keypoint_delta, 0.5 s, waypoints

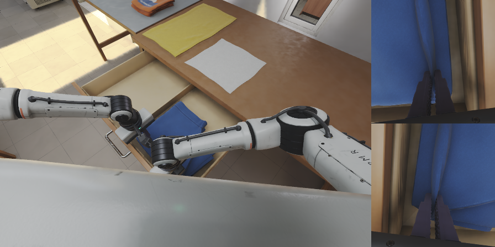R -34 627 150, 7 99 7, 70 -10 70, 7. L -164 627 281, 8 99 7, -70 11 -70, 8. Base. Head 6 60. Camera 673, 0 87 50, 100 0 0

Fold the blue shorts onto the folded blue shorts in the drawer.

R499486498482500482506500506 L498485499480502480505502504 B500500500
